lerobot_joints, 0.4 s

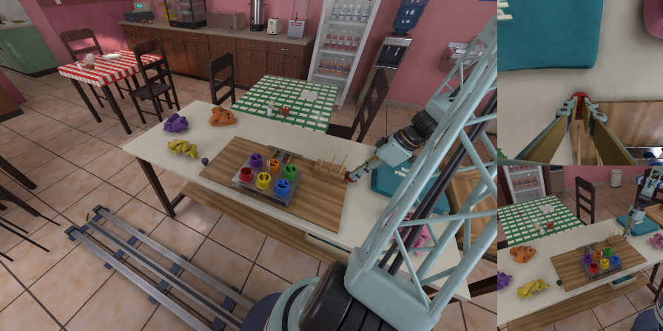R joints 63 39 118 40 34 -129, 432 -517 42, 28 23 -93, -52 85 5, 13. Torso joints 67. Base. Head -22 44. Camera 56 179 700, 66 -27 -70, -38 -93 0
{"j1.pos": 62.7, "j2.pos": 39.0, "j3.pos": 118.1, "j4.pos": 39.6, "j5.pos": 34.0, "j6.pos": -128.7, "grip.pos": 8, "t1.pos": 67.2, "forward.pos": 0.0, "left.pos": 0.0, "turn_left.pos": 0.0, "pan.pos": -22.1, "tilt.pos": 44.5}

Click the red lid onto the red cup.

{"j1.pos": 62.8, "j2.pos": 36.2, "j3.pos": 117.7, "j4.pos": 36.9, "j5.pos": 36.4, "j6.pos": -125.4, "grip.pos": 0, "t1.pos": 67.2, "forward.pos": 0.2, "left.pos": 0.1, "turn_left.pos": 0.0, "pan.pos": -22.0, "tilt.pos": 44.5}
